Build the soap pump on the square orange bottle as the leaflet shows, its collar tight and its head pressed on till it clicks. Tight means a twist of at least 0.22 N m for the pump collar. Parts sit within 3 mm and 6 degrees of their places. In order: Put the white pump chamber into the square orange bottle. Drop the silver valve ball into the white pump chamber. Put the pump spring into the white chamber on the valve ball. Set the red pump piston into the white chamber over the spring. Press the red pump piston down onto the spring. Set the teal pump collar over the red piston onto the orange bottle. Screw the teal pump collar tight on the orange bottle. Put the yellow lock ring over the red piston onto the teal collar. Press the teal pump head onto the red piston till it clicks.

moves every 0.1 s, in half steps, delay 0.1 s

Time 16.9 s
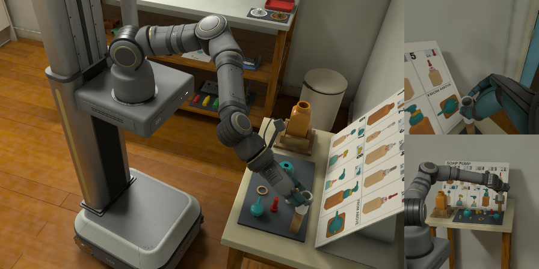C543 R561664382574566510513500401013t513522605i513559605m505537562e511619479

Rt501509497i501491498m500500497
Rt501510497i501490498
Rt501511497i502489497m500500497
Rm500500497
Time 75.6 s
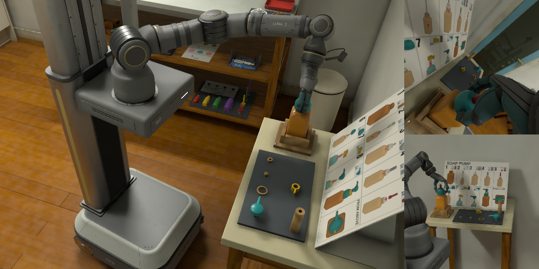C543 R577665466499600503461502408043t514509604i521564605m506565606e512631515

R500500498500492500500t500499500i500503500m500503500e501508508
R500500498500482500500t500498500i500503500m500503500
R502500498500450500500t500495500i500507500m500507500
R502498498502414500500t499496500
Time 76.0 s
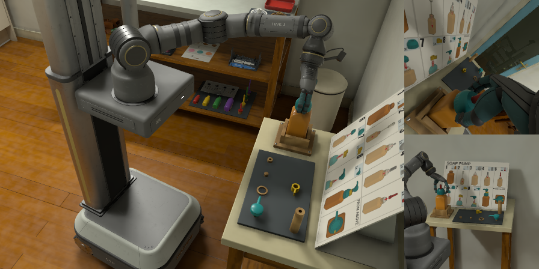C543 R578665466498600503471503404050t514507604i521569605m506569606e511632518

R500498498500386500500t499498500i499504500e451488596
R500498498500374498500t499501500
R498498498498370498500e452452561
R499498496498370498500
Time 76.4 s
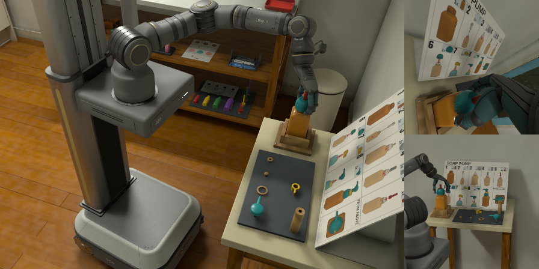C543 R578665467497600503537504407055t513505604i520573605m506573606e503628532

R499498496498370498500e468408500
R500500498498370500500
R500500498498368498500e492400441
R500498500498368498500
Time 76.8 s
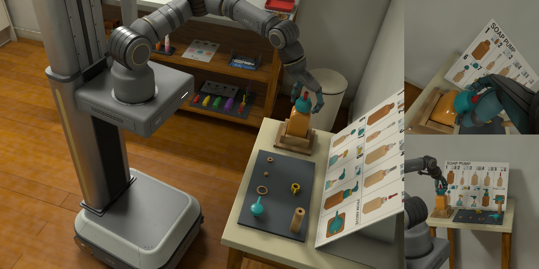C543 R578665466495600500590504456055t513506604i520573605m506573606e499612529

R500498500498368498500
R500496500500368498500e524464400
R500496500500368498500
R500496500500368498500
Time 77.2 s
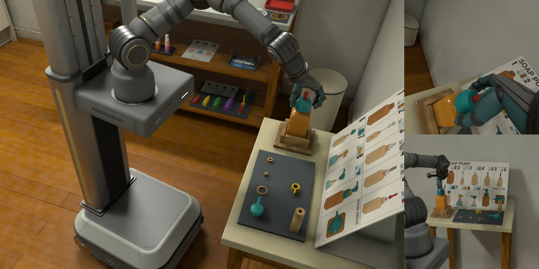C543 R578665467497600497596504528055t513506604i520573605m506573606e502604514

R498496498502368498500e541532391
R496498499502368500500
R495500497502368500500
R494500497502376500500
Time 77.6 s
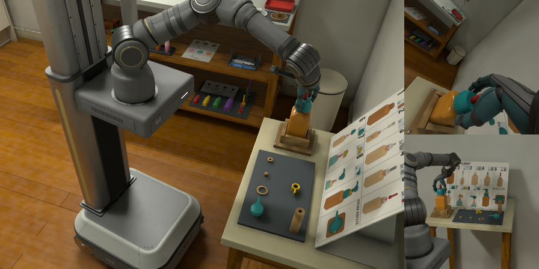C543 R579665467501600496551503586055t513506604i520573605m506573606e509610496

R494500497502410500500
hold
R496500499500482500500
hold
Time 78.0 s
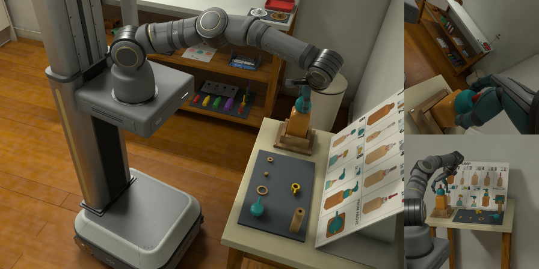C543 R578665467502600497514503599055t513506604i520573605m506573606e511617485

hold
hold
R502498500500496500500t500505500i500495500m500495500
R502498500502492500500
Rt500505500i500495500m500495500
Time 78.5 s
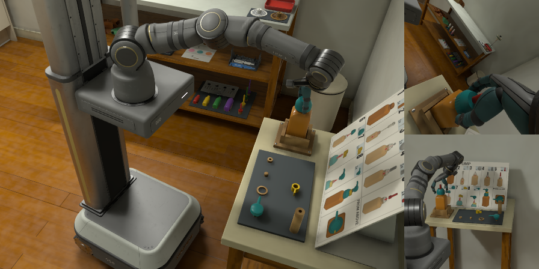C543 R578665467502600497512503599048t513509604i520569605m506570606e511618484

Rt500505500i500495500m500494500
Ri500495500m500494500
Rt500499500i500500499m500494500
Rt500504500i500499500m499498499
Rt501512498i500496499m499496498
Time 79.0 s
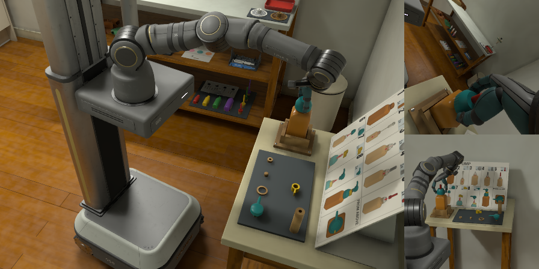C543 R578665467502600498510502599044t513509605i520566605m506565606e511619483

R500498498500504500500t501520497i499492499m499493498
R500498498500514500500i499491499m500492498
R500498498500548500500t501519497i499490499m500490498e494462557
R500500500500586500500t501518497
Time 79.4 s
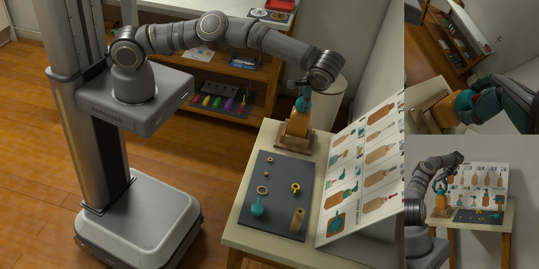C543 R578665467502600498518502598041t512512604i520565605m505565605e511617486

R500500498500616498500
R500500498500630500500e462432616
R497500496500634500500
R497500496500634500500e455466613
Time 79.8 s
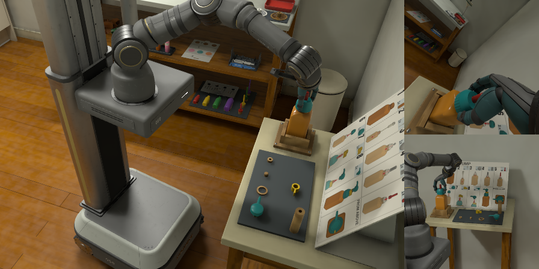C543 R579665467500600497576502565040t512512604i520565605m505565605e506606504

R497500496498634500500
R497500496498634500500e461506610
R497500496498634500500
R497500494500634500500e482560601
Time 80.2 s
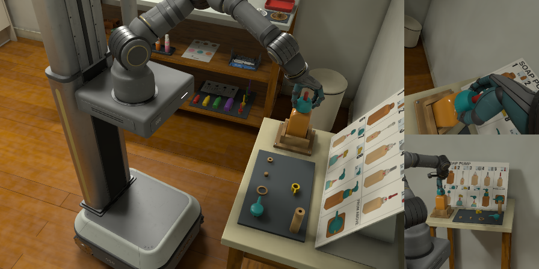C543 R578665467497600498600503495040t512512604i520565605m505565605e499605521

R497500496498634498500
R499500496498634500500
R500500498498634500500e520616542
R500500498498634500500
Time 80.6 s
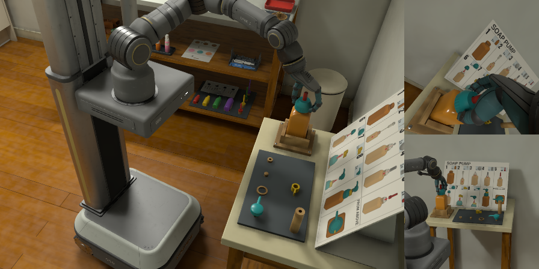C543 R578665466496600501569503428040t512512604i520565605m505565606e500619533

R498502498498634500500
R498502498498636500500e550562441
R497502496498636500500
R495502497498630500500
